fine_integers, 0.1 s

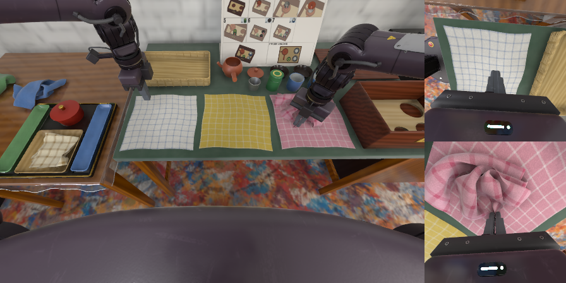R 486 -313 753, 1 0 -100, -67 -75 0, 2. L 530 218 841, 0 0 -100, 100 -1 0, 0. Base. Head 0 60. Camera 122 0 1249, 50 0 -87, 0 -100 0
48595,-31268,75323,-29338,11176,-97,209,52987,21763,84142,-22306,-22109,-24,0,0,0,0,-3,10458

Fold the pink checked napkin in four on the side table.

48495,-31382,75396,-29381,11201,-19,350,53001,21746,84137,-22308,-22111,-18,0,6,-8,2,4,10457
